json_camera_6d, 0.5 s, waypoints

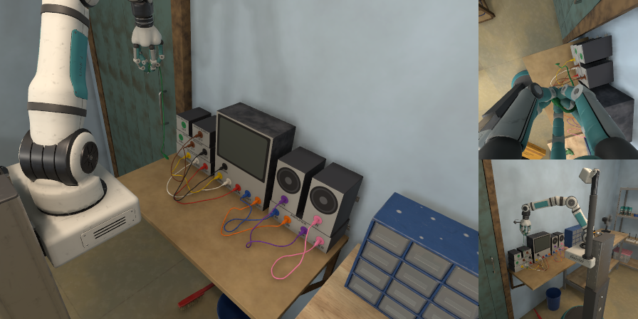R -328 -344 1150, -5 75 65, 91 30 -28, 5, tips 0 -11 145, 8 -3 144, 4 7 144, -7 10 146, -20 -7 146. Base. Camera 853, 7 -83 -55
{"arm": {"position": [-0.328, -0.344, 1.150], "rotation": [0.406, -0.583, 0.704, 0.912, 0.302, -0.277], "gripper": 0.005, "thumb": [0.000, -0.011, 0.145], "index": [0.008, -0.003, 0.144], "middle": [0.004, 0.007, 0.144], "ring": [-0.007, 0.010, 0.146], "little": [-0.020, -0.007, 0.146]}, "base": [0.000, 0.000, 0.000]}

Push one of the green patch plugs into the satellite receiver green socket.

{"arm": {"position": [-0.353, -0.331, 1.194], "rotation": [0.407, -0.568, 0.715, 0.911, 0.304, -0.278], "gripper": 0.000, "thumb": [0.004, 0.003, 0.136], "index": [-0.008, 0.003, 0.132], "middle": [-0.005, -0.007, 0.132], "ring": [0.000, -0.011, 0.132], "little": [-0.007, 0.001, 0.139]}, "base": [0.000, 0.000, 0.000]}
